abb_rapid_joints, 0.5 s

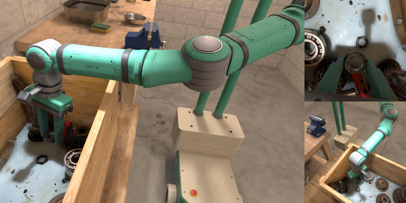R joints 49 75 88 52 107 79 -79, 281 -743 135, 6 -6 -100, -39 -92 4, 47. Camera 755 -472 673, -81 5 -59, -5 99 14
MoveAbsJ [49.3,75.0,88.3,51.6,106.9,79.2,-79.2], vmax, fine, tool0;
g_MoveTo 47.4;

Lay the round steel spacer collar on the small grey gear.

MoveAbsJ [39.9,75.1,87.9,71.3,103.1,85.7,-64.2], vmax, fine, tool0;
g_MoveTo 24.9;
